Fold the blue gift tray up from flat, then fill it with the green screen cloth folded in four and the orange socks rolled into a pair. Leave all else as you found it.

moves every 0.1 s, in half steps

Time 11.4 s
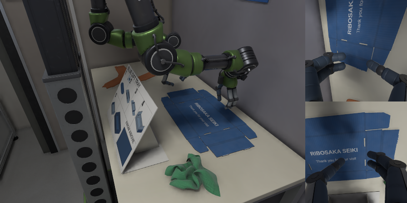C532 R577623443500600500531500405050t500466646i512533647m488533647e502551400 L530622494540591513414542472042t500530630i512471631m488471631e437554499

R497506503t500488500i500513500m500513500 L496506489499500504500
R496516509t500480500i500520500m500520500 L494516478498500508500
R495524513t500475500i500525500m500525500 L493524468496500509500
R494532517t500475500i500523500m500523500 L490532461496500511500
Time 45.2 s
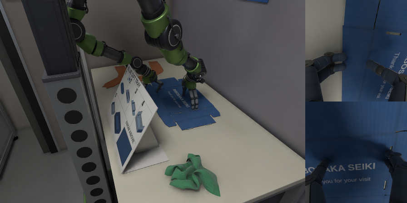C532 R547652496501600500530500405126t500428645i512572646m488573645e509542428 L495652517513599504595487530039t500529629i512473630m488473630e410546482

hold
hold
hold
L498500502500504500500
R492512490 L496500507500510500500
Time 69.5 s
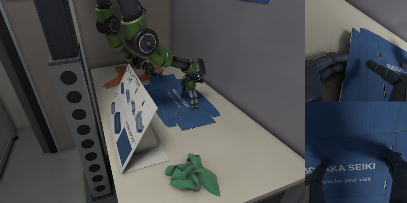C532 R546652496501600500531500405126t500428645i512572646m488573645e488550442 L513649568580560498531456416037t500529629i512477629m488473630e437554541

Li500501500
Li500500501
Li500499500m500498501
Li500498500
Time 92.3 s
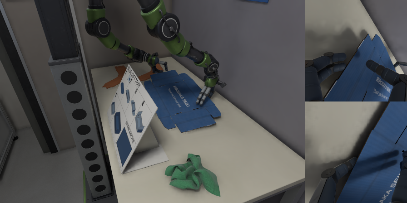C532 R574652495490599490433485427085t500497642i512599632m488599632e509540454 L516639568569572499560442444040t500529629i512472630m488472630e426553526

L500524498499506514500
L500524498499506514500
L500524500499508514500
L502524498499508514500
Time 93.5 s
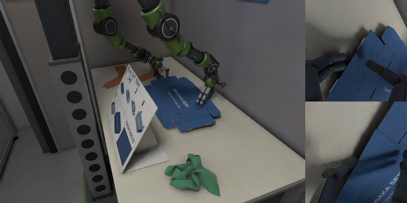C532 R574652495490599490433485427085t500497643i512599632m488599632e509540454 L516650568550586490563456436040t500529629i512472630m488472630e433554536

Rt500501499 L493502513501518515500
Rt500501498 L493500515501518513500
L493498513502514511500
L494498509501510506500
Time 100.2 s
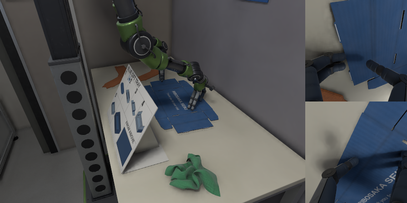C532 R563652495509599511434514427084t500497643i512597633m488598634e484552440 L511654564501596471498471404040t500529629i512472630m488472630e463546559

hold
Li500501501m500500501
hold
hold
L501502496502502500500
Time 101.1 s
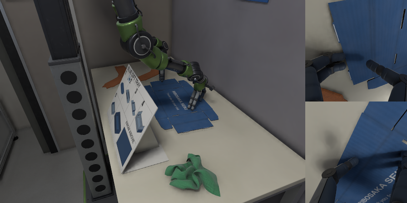C532 R563652495509599511434514427084t500497643i512597633m488598634e484552440 L511654564499596473498473404041t500529629i512470631m488472631e462546557

Rt500501499i500503498m500506495 Li500503500
Rt500501498i500505496 L501500494i500504500
Ri500506495m500506494
R496504499t500499499m500506494 L499500496501500496500
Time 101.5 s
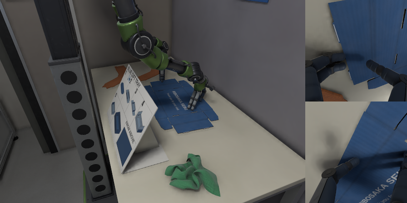C532 R563652495509599511434514426085t500499641i512601631m488601631e484552440 L511654564499596473497473404041t500529629i512471630m488472631e462547557

R495506497t500497501i500501499m500506494 L497498495502500490500i500504500m500499500
R495506497t500495503i500496502 L495498493504500482500
R495508497 L495498493505500475500i500504500
Rt500496505i500496504 L495496493507502465500
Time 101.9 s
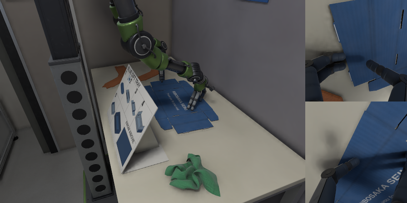C532 R563652495510599511434515427088t500499641i512602629m488605626e484552440 L511654563506597475496475403041t500529629i512471631m488472631e457549553

Rt500495506 L495496495511502459500
L495496493512502453500
Rt500490507 L495496493513500450500
Rt500487506 L497496493513500450500i500505498
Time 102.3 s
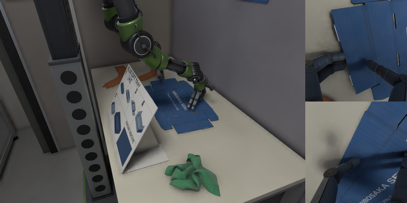C532 R564652495510599512434515427086t500500643i512601630m488606626e484552440 L511654563527594480490482402041t500529629i512470632m488472631e446552546

R495510497t500483506 L497496493513500448500i500506498
L499496494515500450500
R496508499 L499498494515500448500i500506498
Rt500498499 L499498494514500452500
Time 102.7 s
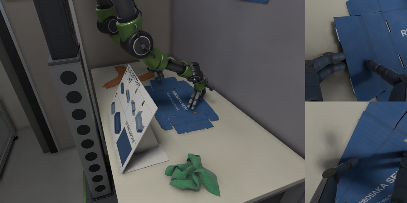C532 R563652494510599511434515427089t500497644i512600632m488606626e484552439 L511653562552584486487492401041t500529629i512471631m488472631e437554540

L501498496513500458500i500507497
Rt500500498 L503496495505494466500
Rt500500499 L503494495491484476500
Rt500499501 L506492493479474483500
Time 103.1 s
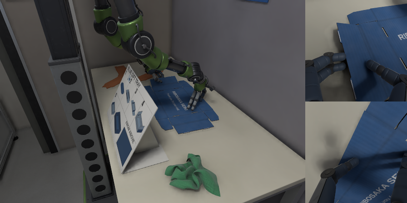C532 R564652495509599511434514426089t500498641i512601631m488606626e484552440 L512652562566574490487498401041t500529629i512472631m488472631e434554537

R494506499t500498503 L506490493470468486500
L505488495466464489500
R494508499t500498502 L507488497466464489500
Rt500496503 L507488497463464490500i500504499
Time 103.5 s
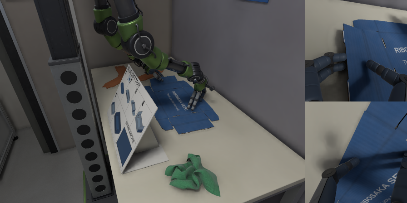C532 R564652495510599511434515426088t500499642i512601630m488606626e484552440 L513651562574567491505480402039t500529629i512474629m488472631e434554537

Rt500495504 L506488499463464490500
Rt500493505 L506486499463462490500i500502500
Rt500491505 L506486501463462490500
Rt500488506 L506488501465462491500
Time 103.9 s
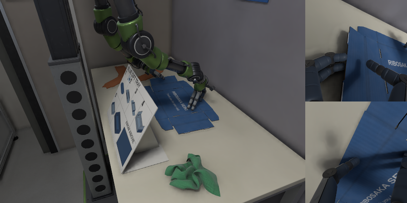C532 R564652495510599511434515427087t500499642i512601630m488606626e484552440 L514649562578562493522461411039t500529629i512474630m488472631e435554537

L505488503466464489500i500501500
R494510499 L503492503471470492500
L503494503481480494500i500500501
R496508499 Li500499500
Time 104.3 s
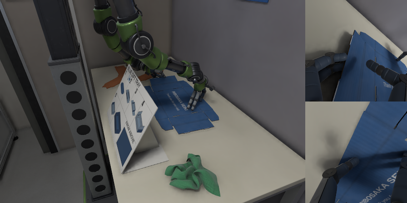C532 R563652495510599511434515427088t500498643i512600631m488606626e484552440 L514647562582557497534446423039t500529629i512474630m488472631e435554537

Li500499500
Li500499500
Lm500501500
Li500499500
L500498498496496499500
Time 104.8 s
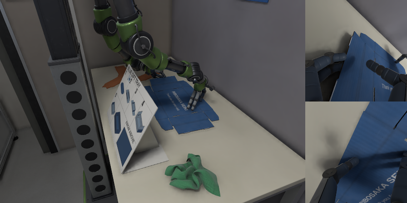C532 R563652495510599511434515427088t500497643i512600632m488606626e484552440 L515647562582557497535445425040t500529629i512473631m488471631e434554537

L502496498492492498500
L504494499486486499500m500502499
L504492501484482499500
L504490501482480498500
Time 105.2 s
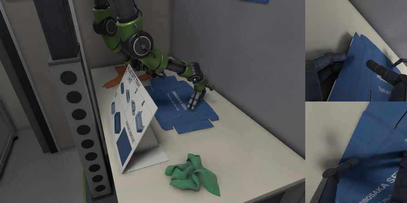C532 R563652495510599511434515427088t500497643i512600632m488606626e484552440 L515646562583556499540440431040t500529629i512472630m488471631e434554536

L504490499482480498500
L506490499482480498500
L506492499482480498500
R496508501 L504492501484484499500
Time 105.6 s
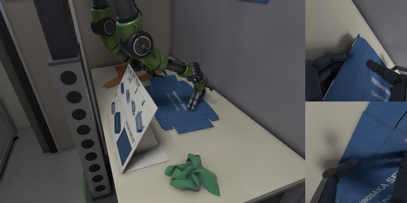C532 R563652495510599511434515427088t500497644i512600632m488606626e484552440 L516645562583555503546433442040t500529629i512472630m488472631e432554534

R496504499 L502492498m500502499
R498500500500500502500 L502490498
R498492498497500503500 L500486498
R500484498497500503500t500501498 L500482498
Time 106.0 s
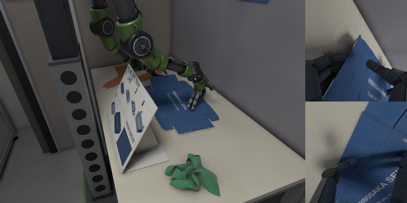C532 R563651494509599511434514426093t500492646i512599632m488606626e483552439 L516643562583555503548431446040t500529629i512472630m488472630e430554532

R503478497495500505500t500505495i500499501 L500480498
R503474497t500508493 L499478496m500502500
R501476494495500503500t500508492 L499482496500500502500
R499482496t500501499 L498486498
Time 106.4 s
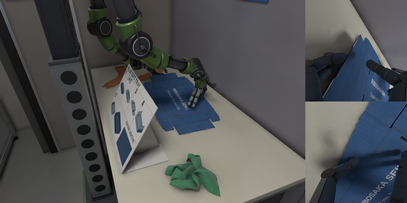C532 R564648494507599509434511426085t500500639i512599633m488606626e483552439 L517640562583556503548431446040t500529629i512472630m488473630e428554529

Rt500498503
Rt500496505
hold
hold
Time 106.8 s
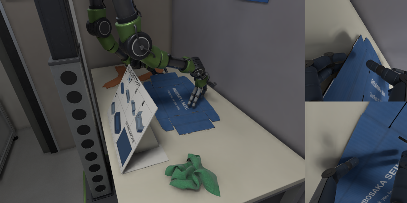C532 R564647494506599508433510426088t500497642i512598633m488606626e482552439 L517640562583556503549431446039t500529629i512472630m488473630e427554528

R500496498 L498496500m500500501
R500494498498500502500 L498494498m500499500
R502488498495500503500 L498490498m500499500
R504482499495500505500 L498486498
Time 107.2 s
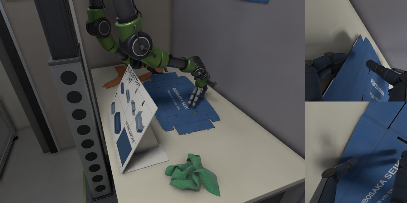C532 R564646494506600507433509426088t500497643i512598633m488606626e482552439 L517639562583556503549431446040t500529629i512472630m488472631e427553527

R508478500492500507500 L498484498
R509476498492500507500 L498482498
R509476498492500507500 L499482496
R509476496492500507500 L499480496
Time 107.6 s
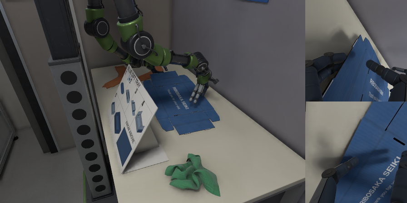C532 R565643493502600503433503426088t500497643i512598633m488606626e484552440 L517636562583556503549431446040t500529629i512472630m488472631e425553525

R511478496492500507500 L499478496
R513482495491500506500 L499478496
R515488495491500506500 L499480496
R519492496492500507500 L499480496
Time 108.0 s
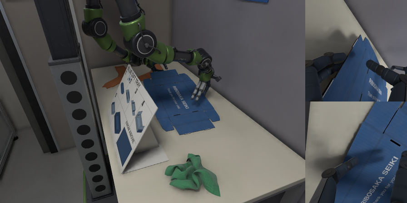C532 R567640493499600499433498426088t500497643i512598633m488606626e486551441 L517634561583556503549431446040t500529629i512472630m488472631e423553523

R521496496493500505500 L500480498
R523498497495500505500 L498480498
R524500495495500505500 L498480498
R524500495495500505500 L499480496
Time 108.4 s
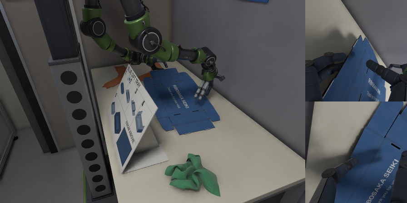C532 R571640492495600495433493426088t500497643i512598633m488606626e491550443 L517630561583556503549431446040t500529629i512472630m488472631e421552521

R524500495493500505500 L499480496
R522500494492500507500 L499478496
R524500495 L499480496
R522502494495500505500 L498480498
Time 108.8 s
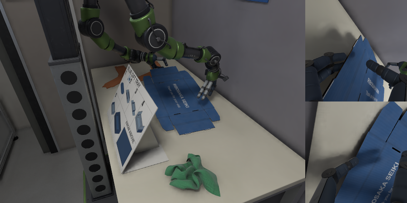C532 R575640491492599492434489426088t500497643i512598633m488606626e497547446 L517627560583556503549431446040t500529629i512472630m488472631e419552519

R517500495495500503500 L498484498m500501499
R513500497
R507498497498500502500 L498494498
hold
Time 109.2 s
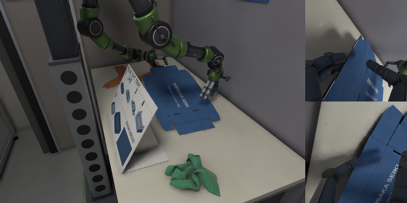C532 R577641491491599490434486426088t500497643i512598633m488606626e501546448 L517626560583556503549431446040t500529629i512472630m488472630e418551518

R500498500
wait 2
Lm500500501
hold
R498500500
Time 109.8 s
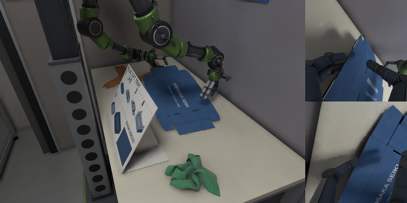C532 R577641491491599490434486426088t500497643i512598633m488606626e501545448 L517626560583556503549431446040t500529629i512472630m488472631e418551518

R498504500 L498498500
R497510497498500502500
R497514497
R497518497497500503500
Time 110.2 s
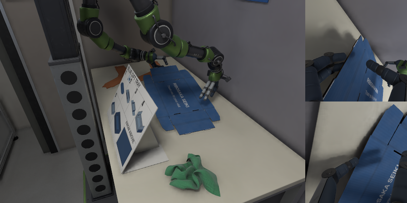C532 R577642491490599489434485426088t500497643i512598633m488606626e502545448 L517626560583556503549431446040t500529629i512472630m488472631e418551518

R496520499 Lm500501499
R496520499498500502500
R496520499498500502500
R494522499495500503500
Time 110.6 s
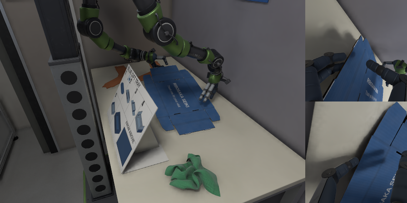C532 R577645491489599488434483427088t500497643i512598633m488606626e505543450 L517626560583556503549431446040t500529629i512472630m488472630e418551518

R496522499
R494520499
R492520498498500502500
R490518498498500502500
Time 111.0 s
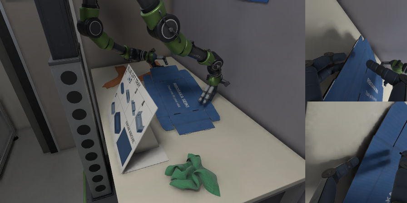C532 R576648491488598486434481427088t500497643i512598633m488606626e509541452 L517626560583556503549431446040t500529629i512472630m488472630e418551518

R489516496497500503500
R485512495495500505500 Lm500499500
R483508494495500505500
R480504496492500507500
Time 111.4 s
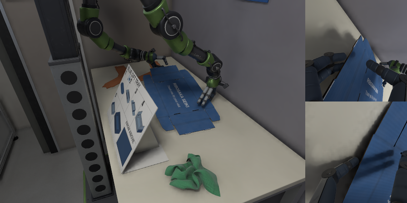C532 R575651490486598484435479427088t500497643i512598633m488606626e512539454 L517626560583556503549431446040t500529629i512472630m488472630e418551518

R478502495492500507500
R482498496492500507500
R487498495
Lm500501500
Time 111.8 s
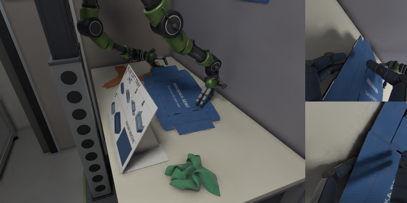C532 R572652490482596480436473428088t500497643i512598633m488606626e512538455 L517626560583556503549431446040t500529629i512472630m488471630e418551518

hold
hold
hold
Ri500496503m500493507
Ri500488508m500485513
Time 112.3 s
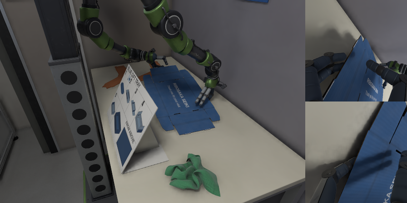C532 R571652489482596480436473428087t500497643i512598634m488605627e512538455 L517626560583556503549431446040t500529629i512472630m488472631e418551518

Ri500491506
Ri500486508m500486510
Ri500487507
Ri500487506m500493504
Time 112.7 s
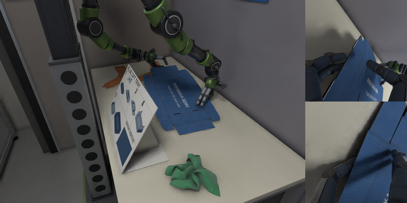C532 R571652489482596480436473428069t500497643i512581644m488587641e512538455 L517626560583556503549431446040t500529629i512472630m488472631e418551518

Ri500490504m500493504
Ri500493502m500493503
Ri500493502m500493503
Ri500493502m500495502
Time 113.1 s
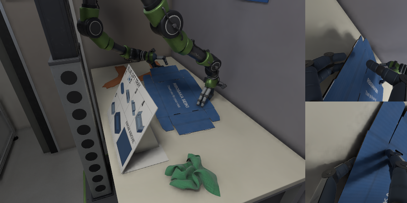C532 R571652489482596480436472429061t500497643i512572647m488579645e512538455 L517626560583556503549431446040t500529629i512472630m488472631e418551518

Rt500499500i500491502m500494502
Ri500491502m500494502
Ri500491502m500494502
Rt500501499i500490501m500494501
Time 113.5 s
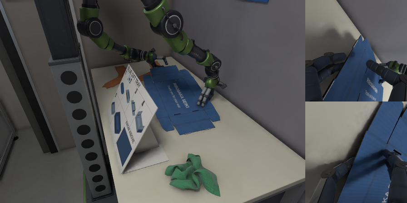C532 R571652489481596479436472429058t500495643i512566648m488574647e512538455 L517626560583556503549431446040t500529629i512472630m488472631e418551518

R498498500t500503498i500490501m500494501
Rt500505498i500491501m500494501 Lm500501500
hold
hold
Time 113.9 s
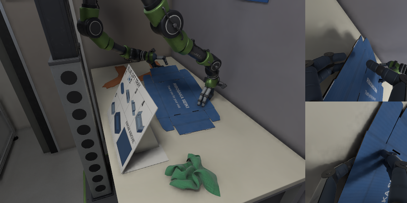C532 R571651489481596479436472429051t500497642i512561648m488569647e512538455 L517626560583556503549431446040t500529629i512472630m488472631e418551518

hold
R496500499502500498500 L498502500500500502500
R496500499505500497500 L498506500
R498500500505500495500 L500514500501502506500
R498500498508500493500 L500520500500504510500
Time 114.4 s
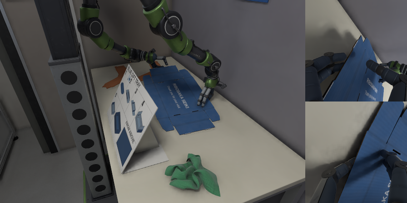C532 R571652490482596480436473428050t500497642i512561648m488569647e511539455 L517627560582557503549432446040t500529629i512472630m488472631e418551519

R498500498508500493500t500499501 L500524500501506513500
R498500498508500493500t500498501 L500528500501506515500
R500498500508500493500 L500530500501506515500
R498500500508500493500t500501499 L502530500501506516500
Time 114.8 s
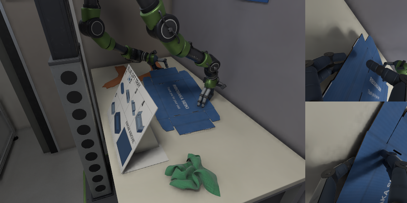C532 R571652489485597483435477428053t500494644i512561648m488568647e508541453 L517631560578563501552436444040t500529629i512472630m488472631e420552521

Rt500504498m500497501 L502530500501506516500m500499500
Rt500507496m500496501 L502530500501506516500
L500532500501506516500
L500532500501506516500
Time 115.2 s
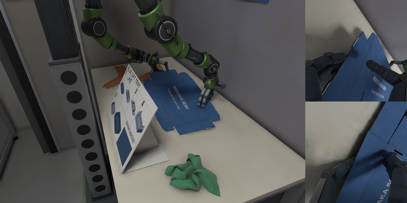C532 R571652490486598485434480427052t500496643i512562648m488568648e506542452 L518636561572569498556440442041t500529629i512472630m488472631e422553523

L500532500501508516500
L500530500501508516500
L500530500500508518500
L500530500500508518500
